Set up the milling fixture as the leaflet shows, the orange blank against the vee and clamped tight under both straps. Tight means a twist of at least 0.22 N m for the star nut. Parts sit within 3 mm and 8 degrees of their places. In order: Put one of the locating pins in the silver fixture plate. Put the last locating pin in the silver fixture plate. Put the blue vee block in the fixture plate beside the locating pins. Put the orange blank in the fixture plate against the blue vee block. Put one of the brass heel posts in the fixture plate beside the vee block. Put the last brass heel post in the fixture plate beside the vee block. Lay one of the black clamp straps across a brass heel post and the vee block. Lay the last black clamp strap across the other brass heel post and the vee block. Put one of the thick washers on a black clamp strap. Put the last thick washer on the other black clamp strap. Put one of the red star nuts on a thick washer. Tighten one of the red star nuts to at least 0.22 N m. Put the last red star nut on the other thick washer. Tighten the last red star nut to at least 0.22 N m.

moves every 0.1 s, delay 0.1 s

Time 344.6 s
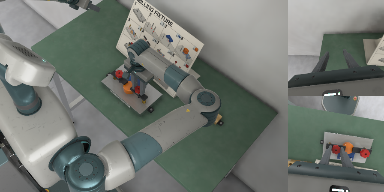C557 R495794449500600500442500582035e548721382 L436778565536577553582500443060e331710506

R499499498500571500500
R500499498500570500500
R500499498500571500500e498503502
R500499498500570500500
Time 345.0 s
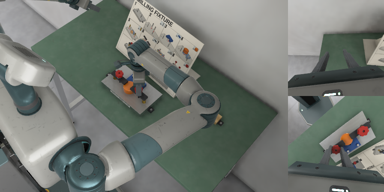C557 R495794449500600500517500599035e547723382 L436778565536577553582500443060e331710506

R500499498500571500500
R499499498500570500500
R499499498500571500500
R499499498500570500500
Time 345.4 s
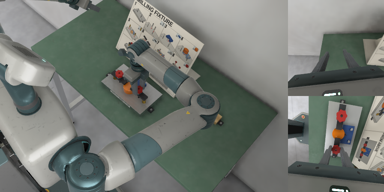C557 R495794449500600500582500558035e547725381 L436778565536577553582500443060e331710506

R499499498500571500500
R499499498500570500500
R499499498500571500500
R499499498500571500500
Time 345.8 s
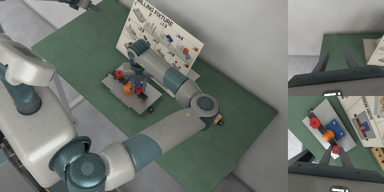C557 R495794449500600500599500483035e547728381 L436778565536577553582500443060e331710506

R499499498500571500500
R499499498500571500500
R499499499500571500500
R500499499500571500500
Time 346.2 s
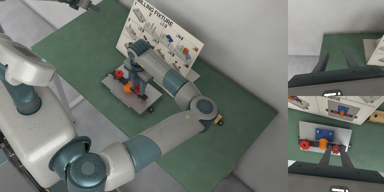C557 R494794449499600500558501419035e546732381 L436778565536577553582500443060e331710506

R500499499500572499500
R500499499500569500500
R500499499500550499500
R500499498500529500500
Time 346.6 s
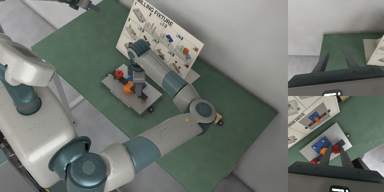C557 R494794449500600500486500401035e545735381 L436778565536577553582500443060e331710506

R500499498500512500500
hold
hold
hold
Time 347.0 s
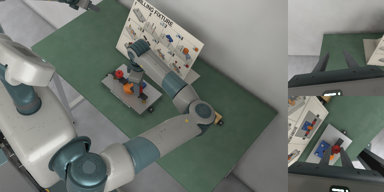C557 R494794449500600500471500404035e545736381 L436778565536577553582500443060e331710506

R500499498500501500512
hold
hold
hold
hold
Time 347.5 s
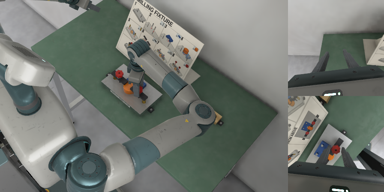C557 R495794448500600500470500405047e545736381 L436778565536577553582500443060e331710506

hold
R500495499
R500487499
R502475497
R505462495500499499500e505474502
R516460487500496496500e512461495
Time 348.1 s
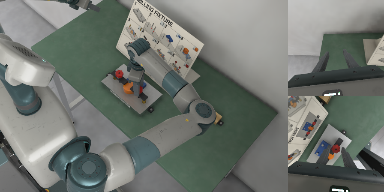C557 R495790448500600500470500405047e546732381 L436778565536577553582500443060e331710506

R532467477500492493500e520450483
R546478466499488490503e526453470
R555486461499486489500
R558490458499485489500
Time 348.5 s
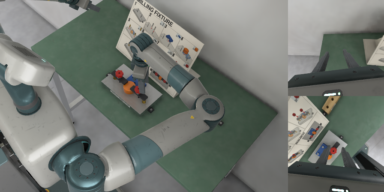C557 R505780441508600500479502402050e553718373 L436778565536577553582500443060e331710506

R560492458499485488500
R560494458499485488500
R560495458499485487500
R559496458499486487503
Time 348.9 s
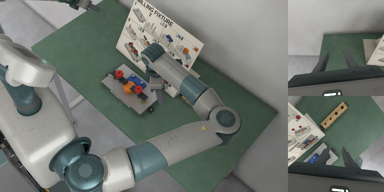C557 R524778428521598502496503400050e561713356 L436778565536577553582500443060e331711506

R559498458500486487500e518490441
R559499459501486488500
R559500459501485488500
R558502459502485488500
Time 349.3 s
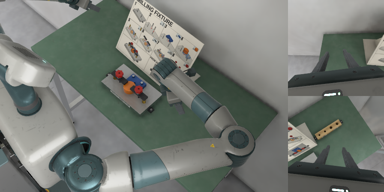C557 R543777415533594507513502401053e567711336 L436778565536577553582500443060e331710506

R558504459502485488500
R558506460503485488505e501505425
R558507460504485488500e496504424
R558507461504485488505
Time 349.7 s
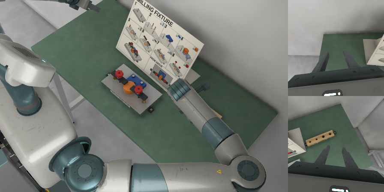C557 R562779403543589515530502404058e567712312 L436778565536577553582500443060e331710506

R557507461505485488500
R554507462504486488500
R549507465504487489500
R540506471503489491500e483505448
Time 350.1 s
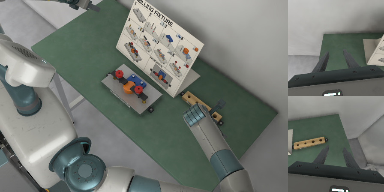C557 R580781390551582527545501411059e563715287 L436778565536577553582500443060e331710506

R530504479503492493500e486503461
R519503486502495495500e491500477 Le503500501
R510502492
hold
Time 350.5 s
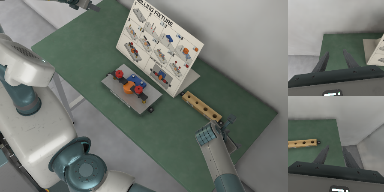C557 R590783384554577534553500415059e559715277 L436778565536577553582500443060e331710506

hold
hold
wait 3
R499500500
hold
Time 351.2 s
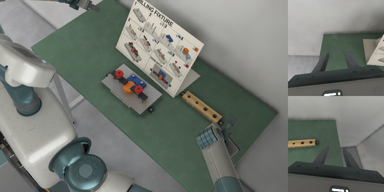C557 R590783383555577534553500415059e559715277 L436778565536577553582500443060e331710506

hold
hold
hold
hold
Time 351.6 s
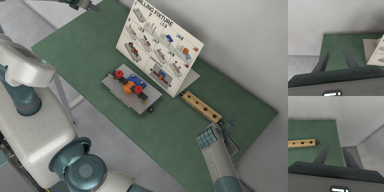C557 R590783384555577534553500415059e559715277 L436778565536577553582500443060e331710506

hold
hold
hold
hold
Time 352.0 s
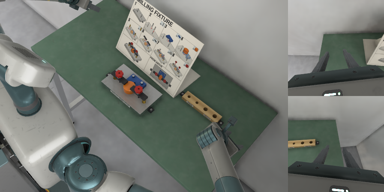C557 R590783384555577534553500415059e559715277 L436778565536577553582500443060e331710506

done
